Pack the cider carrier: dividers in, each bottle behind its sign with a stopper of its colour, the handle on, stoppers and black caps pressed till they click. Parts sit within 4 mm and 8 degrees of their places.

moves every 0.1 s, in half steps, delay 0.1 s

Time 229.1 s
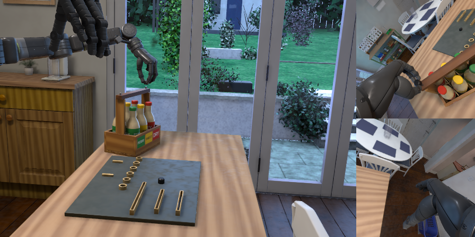C514 R456512417500600500585500447096t515488623i521606624m504606625r487607622l472604602e369500404 L465558663500600500411500545013t515469624i524441625m506440625r490457556l478458550e376524645

hold
L495502497501500498500
L495510497503502495500
L495512497
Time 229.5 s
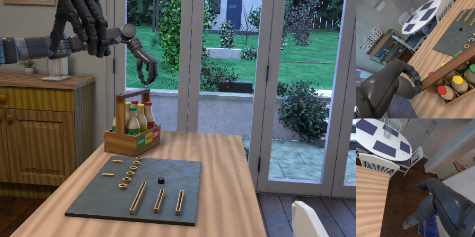C514 R456512417500600500585500447096t515488623i521606624m504606625r487607622l472604602e369500404 L465559663501600501411501545013t515469624i524441625m506440625r490457556l478458550e376524645

L497510498
L497510498
L498510496
L498506499
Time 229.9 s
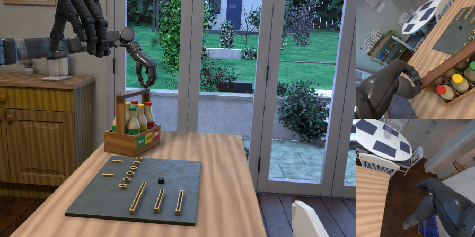C514 R456512417500600500585500447096t515488623i521606624m504606625r487607622l472604602e369500404 L465562663502600501411501546013t515469624i524441625m506440625r490457556l478458550e374525646

hold
L497498498
hold
Lt501490497i499505498m500505497
Lt500497499i500502499m500502499
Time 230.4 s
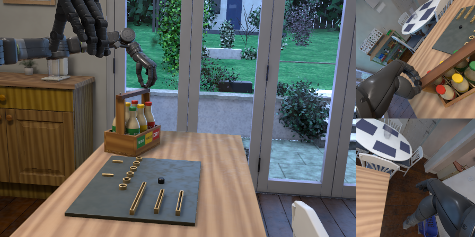C514 R456512417500600500585500447096t515488623i521606624m504606625r487607622l472604602e369500404 L465562663502600501411501546013t515469624i524441625m506440625r490457556l478458550e374525646

Lt500501500i500499500m500499500
Lt500501500i500499500m500499500
Lt500502500i500498500m500498500
Lt500502500i500498500m500497500
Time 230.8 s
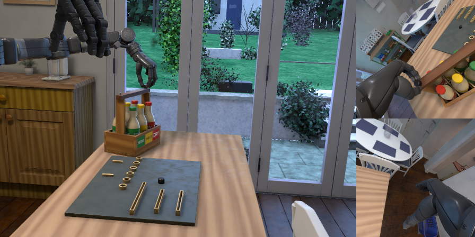C514 R456512417500600500585500447096t515488623i521606624m504606625r487607622l472604602e369500404 L465562663502600501411501546017t514471624i524440625m506438625r490457556l478458550e374525646

Lt500503500i500497500m500496500
Li500496500r500500501l500500501
Lt501501500i500496500r500501504l500502504
Lr501503505l501503504
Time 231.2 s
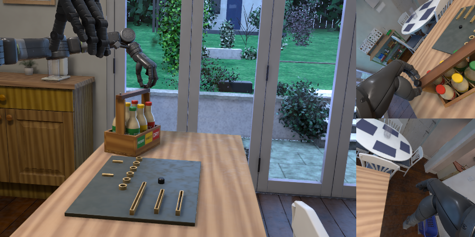C514 R456512417500600500585500447096t515488623i521606624m504606625r487607622l472604602e369500404 L465563663502600501411501546023t514473624i524436625m506434625r490457556l478458551e374525646

Lt501499500r500502506l501501504
Lm501499500l501500502
Ll500500502
Lr500500502l500500502
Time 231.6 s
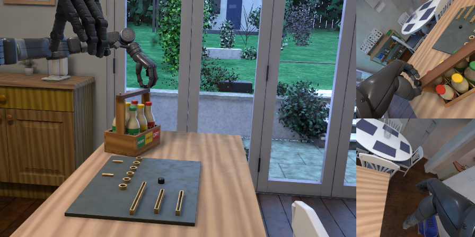C514 R456512417500600500585500447096t515488623i521606624m504606625r487607622l472604602e369500404 L465563663502600501411501546024t515473624i524434625m506434625r490460563l478460556e374525646

Lr500500502
L497494498r500500502l500500502
L498480499499500502500r500500502
L501468498
L514472492499500502500l501500501
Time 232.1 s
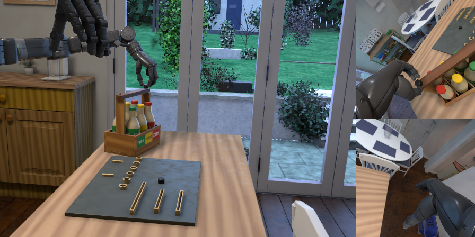C514 R456512417500600500585500447096t515488623i521606624m504606625r487607622l472604602e369500404 L465560663501600501411501546024t515473624i524434625m507433625r490460565l478460558e374525646

L525484489
L525496489501500503500
L516504493
L507512497
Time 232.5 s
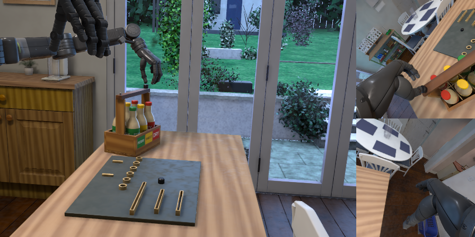C514 R456512417500600500585500447096t515488623i521606624m504606625r487607622l472604602e369500404 L470558661500600501411500546024t515473624i524434625m507433625r490460566l479460559e381524642

L498516499
L497524501500500500500
L499532502
L502532501t501502501
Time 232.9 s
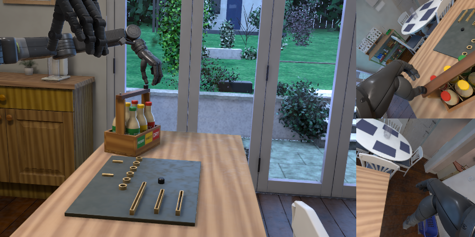C514 R455512416500600500585500447096t515488623i521606624m504606625r487607622l472604602e369500404 L470559661500600500411500546022t514471623i524434625m507433625r490460566l479460559e382524641

hold
Lt503503502
Lt504503502
L502528504t504507502i500496500m500497500
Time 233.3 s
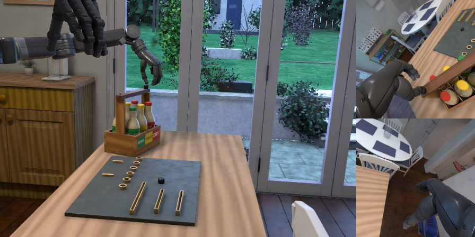C514 R455512416500600500585500447096t515488623i521606624m504606625r487607622l472604602e369500404 L470559660500600501411500546023t512471623i524434625m507433625r490460566l479460559e382524641

L503506499t505507502e494496506
L505486489t506508502i500497500e492492505
L510494452t506508502e478500513
L510512415t500501500
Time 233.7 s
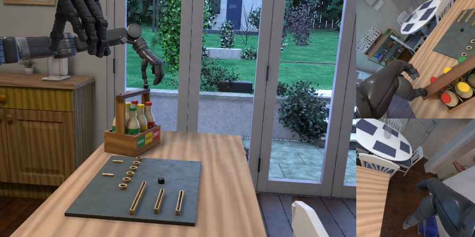C514 R456512417500600500585500447096t515488623i521606624m504606625r487607622l472604602e369500404 L471558658499600501411499546033t517478625i524431625m507430625r490460566l479460559e382523641

L509526396t498497499
L509532396t497496499
L513538398
L513542401
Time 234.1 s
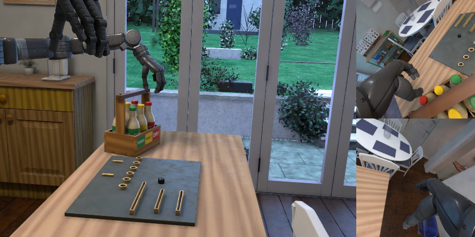C514 R455512416500600500585500447096t515488623i521606624m504606625r487607622l472604602e369500404 L474565637500600501411499546031t516476625i524431625m507430625r490460566l479460559e378525644

L515544402
L515544399e520502491
L512542400
L512540400
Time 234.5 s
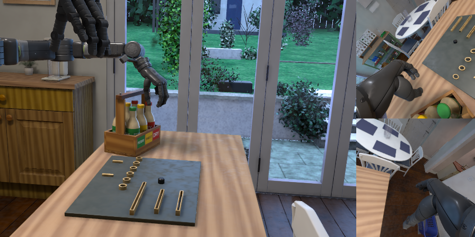C514 R456512417500600500585500447096t515488623i521606624m504606625r487607622l472604602e369500404 L477574619499600501411499546030t515476624i524431625m507430625r490460566l479460559e380527643

L512542400
L512544402
L514544403
L512544402
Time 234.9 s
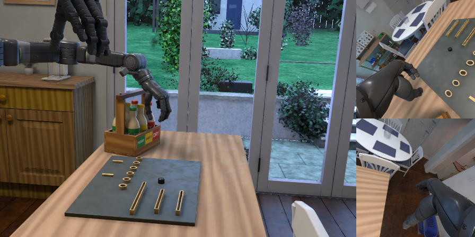C514 R456512417500600500585500447096t515488623i521606624m504606625r487607622l472604602e369500404 L481585595500600501411499546030t515476624i524431625m507430625r490460566l479460559e387529638

L513544401
L512542400e549512455
L512542402e550514448
L512542402e551516442
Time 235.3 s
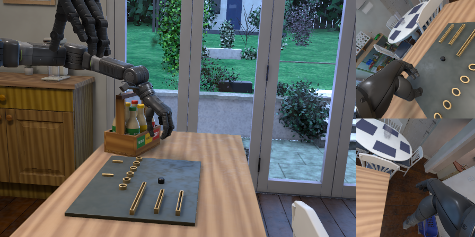C514 R456512417500600500585500447096t515488623i521606624m504606625r487607622l472604602e369500404 L484595574500600500411499546030t515476624i524431625m507430625r490460566l479460559e398532630

L511546404
L512546402
L512548407
L512546414498498499500
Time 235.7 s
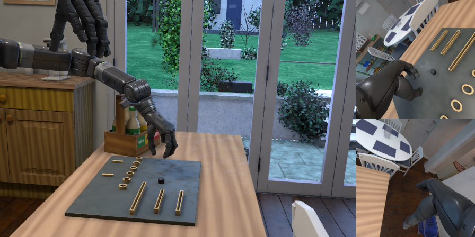C514 R456512416500600500585500447096t515488623i521606624m504606625r487607622l472604602e369500404 L487605553499600500411499546030t515476624i524431625m507430625r490460566l479460559e408537617

L508540432
L504530455
L501514479
hold
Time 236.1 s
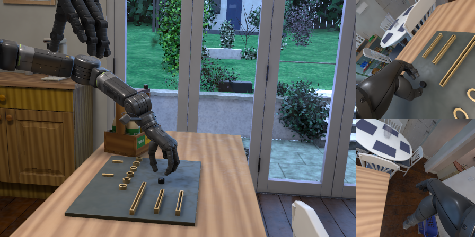C514 R456512416500600500585500447096t515488623i521606624m504606625r487607622l472604602e369500404 L489614540499600500411500545030t515476624i524431625m507430625r490460566l479460559e413542605

hold
hold
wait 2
L499500502
L500500504
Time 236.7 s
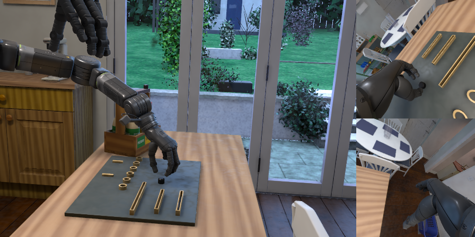C514 R456512416500600500585500447096t515488623i521606624m504606625r487607622l472604602e369500404 L489614540500600500411500545030t515476624i524431625m507430625r490460566l479460559e414543604

hold
hold
hold
L496510500
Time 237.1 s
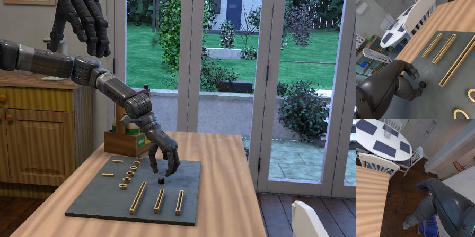C514 R456512416500600500585500447096t515488623i521606624m504606625r487607622l472604602e369500404 L489614540500600500411500545030t515476624i524431625m507430625r490460566l479460559e413543604

L494522499t500497500i500502500m500502500e502506492
L497526498501502498500t500495500i500504500m500505500
L498522499
L496514500500500500500t500495500i500504500m500505500
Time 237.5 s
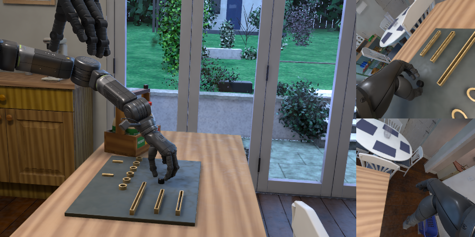C514 R456512416500600500585500447096t515488623i521606624m504606625r487607622l472604602e369500404 L489618540500600500411500545026t515474624i524432625m507432625r490460566l479460559e414544603

L497504501t500496500i500504500m500505500
Lt500496500i500504500m500505500
Lt500498500i500504500m500502500
Lt499500500i500504500m500499500
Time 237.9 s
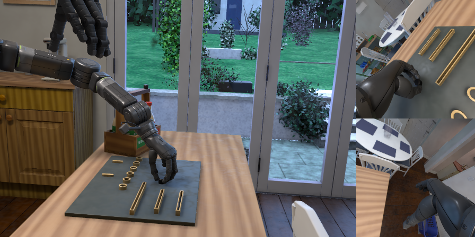C514 R456512416500600500585500447096t515488623i521606624m504606625r487607622l472604602e369500404 L489620540500600500411500545017t516469625i524437625m507438625r490460566l479460559e414545603

Li500505500
Lt500493498i499501499m500504498
Lt501488497i499502499m499506498r500500497l500500498
Lt501491498i499500499m499504499
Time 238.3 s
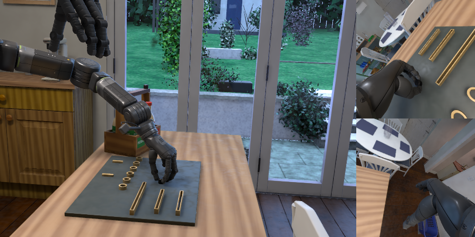C514 R456512416500600500585500447096t515488623i521606624m504606625r487607622l472604602e369500404 L489620540500600500411500545016t515470625i524440626m507437625r490460566l479460559e414545603

Lt501491498i499503499m500504499r500500497l501500497
L497492501t501490497i499505498m500506498r500500497
L496470502l501499498
L494444506r500500497l500500498
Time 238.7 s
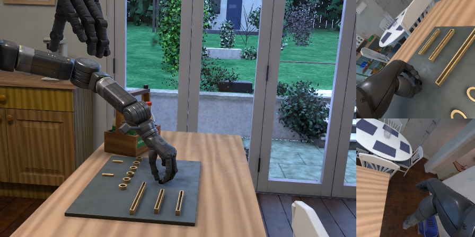C514 R456512416500600500585500447096t515488623i521606624m504606625r487607622l472604602e369500404 L489620540500600500411500545015t515468624i523439625m506438625r490460562l479460556e414545603

L484422523r500500497l500500498
L472416542
L462420559t500489497r500499497l500499498e468454567
L455428566t500488497m500506498l500499498
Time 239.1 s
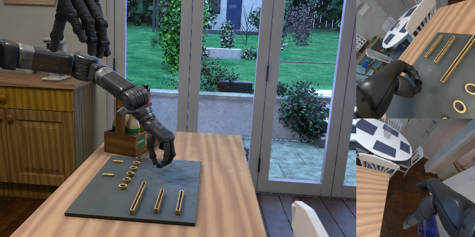C514 R456512416500600500585500447096t515488623i521606624m504606625r487607622l472604602e369500404 L486606545501600500411501545014t516468624i523439625m506438625r490460559l479460554e411539611

L452434571t501486496i499506499m500507498
L451440573m500507497r500499499l500499499
L450444575i499506498l500499499
L450444575m499508497r500499499
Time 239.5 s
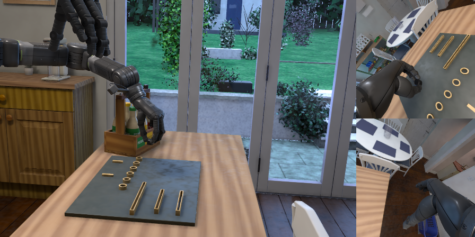C514 R456512417500600500585500447096t515488623i521606624m504606625r487607622l472604602e369500404 L476592560501600500411501545014t516467624i524439625m507438626r490459557l478459552e400531627

L448444578r500499499
L448446578
L449446577
L451446578
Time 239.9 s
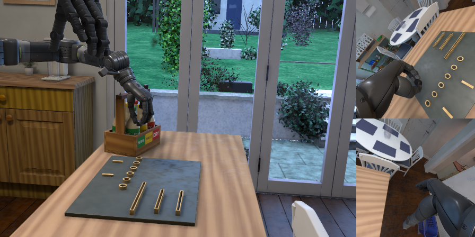C514 R456512417500600500585500447096t515488623i521606624m504606625r487607622l472604602e369500404 L466580576501600500411501545013t516467624i523439625m506439625r490458556l478458551e385528640

L452446576
L453446577
L454446580t499486496r499499500
L457448579
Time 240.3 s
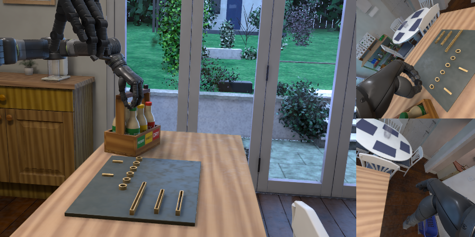C514 R456512417500600500585500447096t515488623i521606624m504606625r487607622l472604602e369500404 L455569593501600500411501545013t516467624i523439625m506439626r490458556l478458551e369526648

L460450578t499489496i499505499m500506497
L465454577t500487496m500507497
L473472561
L481490542i499506498m500508497
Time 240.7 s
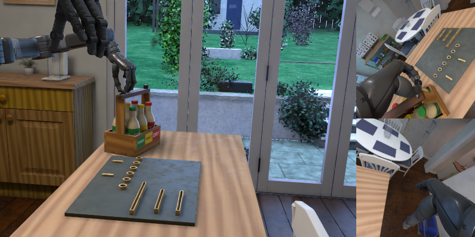C514 R456512417500600500585500447096t515488623i521606624m504606625r487607622l472604602e369500404 L447559610501600500411501545014t515467624i523439625m506438625r490457556l478458551e356526652

L490498520
hold
hold
hold
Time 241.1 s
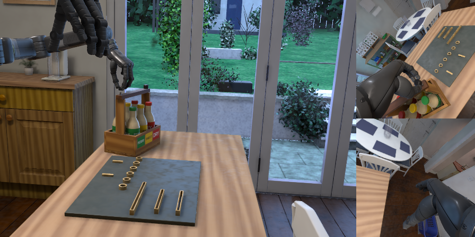C514 R456512417500600500585500447096t515488623i521606624m504606625r487607622l472604602e369500404 L445558616500600500411500545014t515467624i523439625m506439625r490457556l478458551e352526652

hold
hold
L500498496
hold
hold
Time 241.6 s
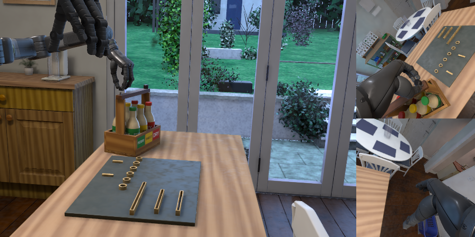C514 R456512417500600500585500447096t515488623i521606624m504606625r487607622l472604602e369500404 L445558616500600500411500545014t515467624i523439625m506439625r490457556l478458551e352526652

L497496498
hold
L497498498
L494504499502500497500
L491508499503500495500
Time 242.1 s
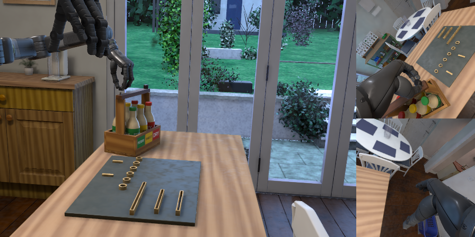C514 R456512417500600500585500447096t515488623i521606624m504606625r487607622l472604602e369500404 L445558616500600500411500545014t515467624i523439625m506439625r490457556l478458551e352526652

L494510499503500495500
L497510498
L497512498
L498510499
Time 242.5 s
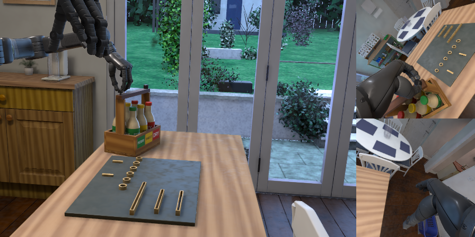C514 R456512417500600500585500447096t515488623i521606624m504606625r487607622l472604602e369500404 L444560616503600502411502545014t515467624i523439625m506439625r490457556l478458551e350527653

L499506497
hold
Lt499491497i500503499m500506497
hold
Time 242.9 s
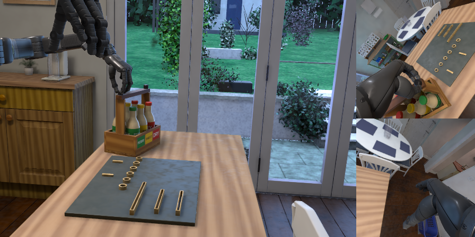C514 R456512417500600500585500447096t515488623i521606624m504606625r487607622l472604602e369500404 L444562616503600502411502545014t515467624i523440625m506439625r490457556l478458551e349527653

Lt499493498i500502499m500504498
Lt500497500i500501500m500502500
L498498499t501500500i499500500m500500501
Lt500501500i499499500m500499500
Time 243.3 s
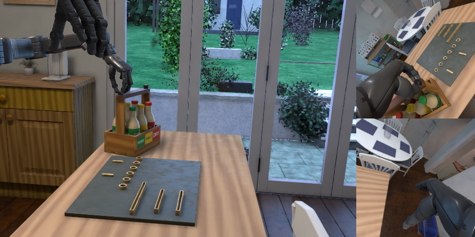C514 R456512417500600500585500447096t515488623i521606624m504606625r487607622l472604602e369500404 L444562616503600502411502545014t515468624i524439625m506438625r490457556l478458551e349527653

Lt500502500i500498500m500498500
Lt500502500i500497500m500497500
Lt500503500i500496500m500496500
Li500497500r500501501l500501501
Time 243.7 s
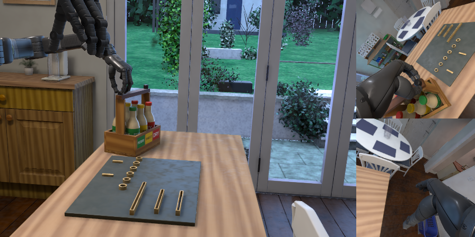C514 R456512417500600500585500447096t515488623i521606624m504606625r487607622l472604602e369500404 L444562616503600502411502545019t515470625i523437625m506436626r490457556l478458551e349527653

Lm500499500r500502504l500500503
Lr500501503l501502505
Lr500501507l501501503
Ll501502505
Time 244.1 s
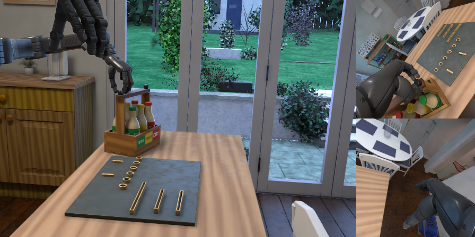C514 R456512417500600500585500447096t515488623i521606624m504606625r487607622l472604602e369500404 L444562616503600502411502545024t515472625i523434625m506433626r490459559l478459554e349527653

hold
Lr500500502
Lr500500502l500500502
L499496497
L499482497499500502500
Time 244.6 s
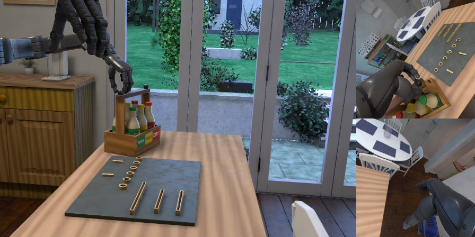C514 R456512417500600500585500447096t515488623i521606624m504606625r487607622l472604602e369500404 L444562616503600502411502545024t515473625i523434625m506434626r490459565l478461559e349527653

L502468497498500503500
L516474493498500503500
L527486491498500503500
L525498489
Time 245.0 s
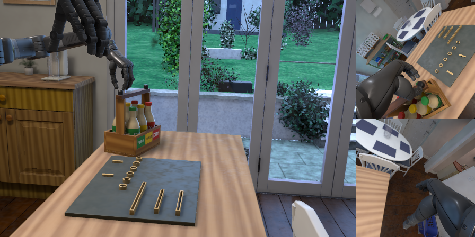C514 R456512417500600500585500447096t515488623i521606624m504606625r487607622l472604602e369500404 L445558616502600501411501545024t515473625i523434625m506434626r490459566l478461560e352526652

L517506492
L507514497
L499518497500500500500
L498528499
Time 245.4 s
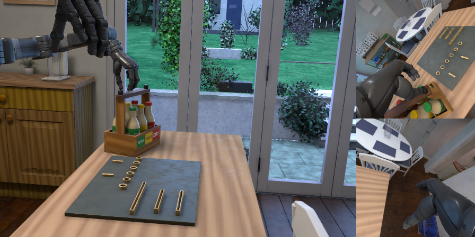C514 R456512417500600500585500447096t515488623i521606624m504606625r487607622l472604602e369500404 L450559614501600500411501545025t515474625i523434625m506434626r490459566l478461560e357526651

L500536500
hold
L502536501
Lt503500500
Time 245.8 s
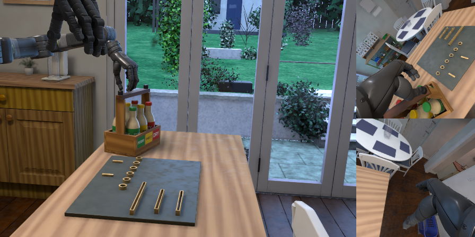C514 R454512416500600500585500447096t515488623i521606624m504606625r487607622l472604602e369500404 L449559614501600500411501545024t513472624i523434625m506434626r490459566l478461560e357526651

hold
L501530503t504499501
L501506503
L497478501t504504502i500495500m500495499
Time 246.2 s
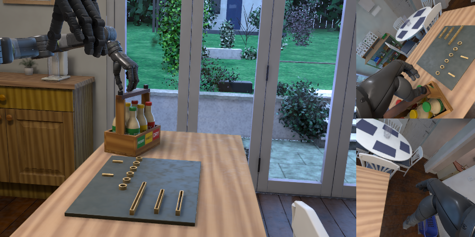C514 R455512416500600500585500447096t515488623i521606624m504606625r487607622l472604602e369500404 L449559614500600500411500545024t513473623i523434625m506434626r490459566l478461560e357526651

L480446490t504512501i500490500m500490499
L457420483t500511500
L438418474t498507499m500494500
L430430472e481504505
